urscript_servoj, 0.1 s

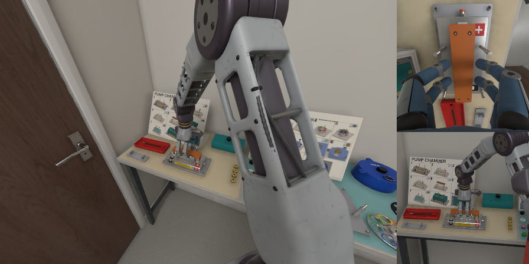R joints -6 31 105 0 44 -135, 822 53 80, 0 0 -100, -77 63 0, 44, tips 18 -30 146, 18 30 146, -18 30 146, -18 -30 146. Torso joints 410. Base. Head -18 33. Camera 297 162 541, 80 -26 -54, -31 -95 0
servoj([-0.0977, 0.5370, 1.8326, 0.0001, 0.7687, -2.3577])
rq_move(165)
set_thumb([0.018, -0.030, 0.146])
set_index([0.018, 0.030, 0.146])
set_middle([-0.018, 0.030, 0.146])
set_ring([-0.018, -0.030, 0.146])
set_torso([0.410])
set_base([0.000, 0.000, 0.0000])
set_head([-0.3186, 0.5739])

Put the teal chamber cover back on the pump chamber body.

servoj([-0.0977, 0.5272, 1.8296, 0.0001, 0.7808, -2.3577])
rq_move(157)
set_thumb([0.018, -0.033, 0.146])
set_index([0.018, 0.033, 0.146])
set_middle([-0.018, 0.033, 0.146])
set_ring([-0.018, -0.033, 0.146])
set_base([0.000, 0.000, 0.0005])
set_head([-0.3163, 0.5740])
